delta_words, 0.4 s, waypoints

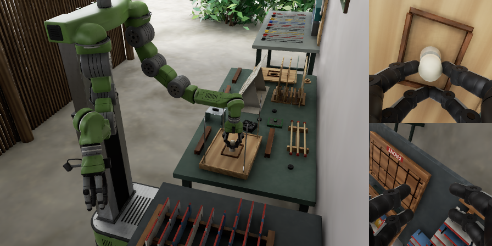R -298 734 711, 8 82 -56, -12 57 81, 46, tips 18 -31 146, 18 31 147, -18 31 147, -18 -31 147. L 213 1007 1362, 0 100 1, 99 0 -14, 22, tips 18 18 146, 18 -19 146, -18 -6 145, -18 4 145. Base. Camera 1085, -2 54 84, 100 4 0

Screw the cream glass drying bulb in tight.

R near 1 open 1i500500500m500500500r500500500 L left 10 away 6 cw 41 close 15t500485494i500521491m500521489r500479488 B500501500
